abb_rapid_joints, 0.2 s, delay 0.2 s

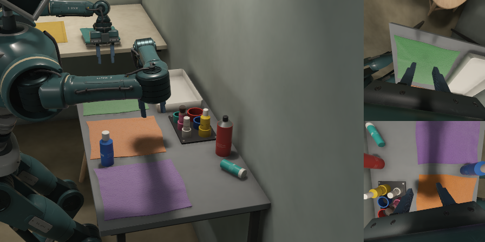R joints 96 30 -95 107 -90 101 -16, 418 -134 141, 2 -26 -96, -100 -5 -1, 59. L joints 83 76 -84 100 -77 87 -77, 415 371 121, -5 -25 -97, 98 -17 -1, 42. Torso joints 317. Base. Camera -116 -1473 947, 37 78 -50, 91 -42 2
T_ROB_R: MoveAbsJ [96.1,29.8,-95.3,107.3,-90.3,100.9,-16.2], vmax, fine, tool0;
T_ROB_R: g_MoveTo 58.8;
T_ROB_L: MoveAbsJ [82.9,76.0,-83.6,99.7,-77.3,87.0,-76.7], vmax, fine, tool0;
T_ROB_L: g_MoveTo 41.8;
Set_torso [317.4];
Set_base [0.0,0.0,0.0];

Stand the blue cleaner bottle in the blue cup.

T_ROB_R: MoveAbsJ [100.6,35.0,-96.4,126.9,-79.8,99.4,12.3], vmax, fine, tool0;
T_ROB_L: MoveAbsJ [83.0,76.0,-83.5,99.8,-77.2,87.1,-76.6], vmax, fine, tool0;
Set_base [-0.1,0.0,0.0];
